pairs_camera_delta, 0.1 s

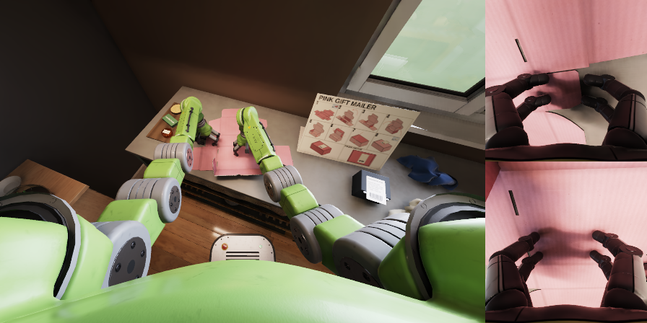R 19 -53 874, 0 50 87, -100 2 -2, 80, tips 19 -48 146, 18 48 146, -18 49 147, -18 -48 146. L -188 -108 923, 15 52 84, -97 -9 23, 46, tips 18 31 131, 18 -31 131, -18 -31 131, -18 32 131. Base. Head 0 60. Camera 746, 0 -50 -87

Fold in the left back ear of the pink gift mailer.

R: position x=+1 y=+12 z=+18 rotation rx=-0.7 ry=+0.1 rz=-0.2 grip=+7 thumb thumb_x=+0 thumb_y=+0 thumb_z=+0 index index_x=+0 index_y=+6 index_z=+2 middle middle_x=+0 middle_y=-2 middle_z=+0 ring ring_x=+0 ring_y=+12 ring_z=+1 | L: position x=+1 y=+0 z=+3 rotation rx=+5.2 ry=+0.9 rz=+0.3 grip=+1 thumb thumb_x=+0 thumb_y=+1 thumb_z=+0 index index_x=+0 index_y=+0 index_z=+0 middle middle_x=+0 middle_y=+0 middle_z=+0 ring ring_x=+0 ring_y=-1 ring_z=+0 | base forward=+0 left=+0 turn_left=+0.0
